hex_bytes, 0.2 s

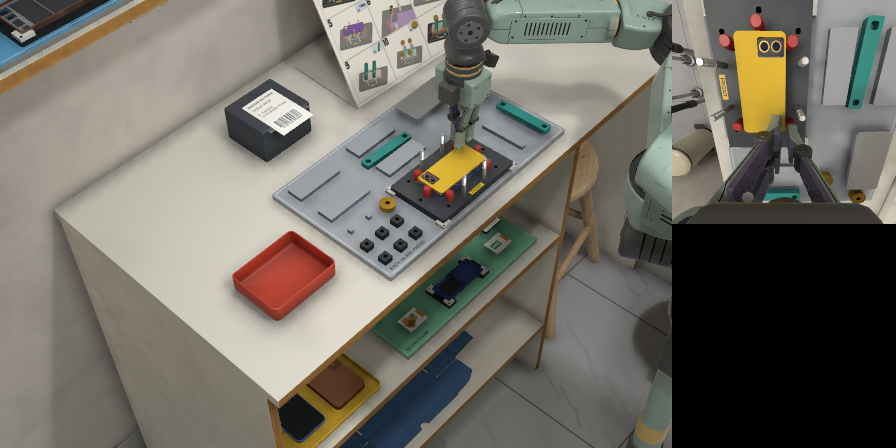R 166 1162 1291, 0 100 0, -71 0 71, 6. Base. Camera 2080, -4 73 68, 100 5 0

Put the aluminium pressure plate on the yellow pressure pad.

7C68697D88008008009D6800800800
